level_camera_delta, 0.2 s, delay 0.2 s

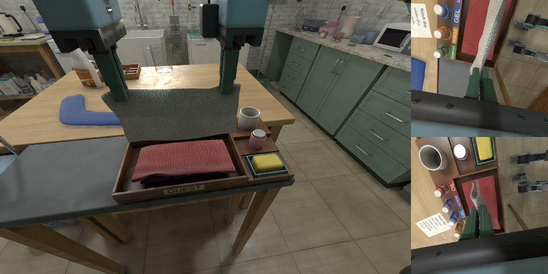R 37 119 270, -1 100 -1, 16 -1 -99, 4. L -143 117 243, 0 100 0, 16 0 -99, 4. Base. Head -9 42. Camera 339, 0 67 74, 100 0 0

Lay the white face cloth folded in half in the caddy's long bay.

R493511523503501500496 L494511525502501500496 B500500500
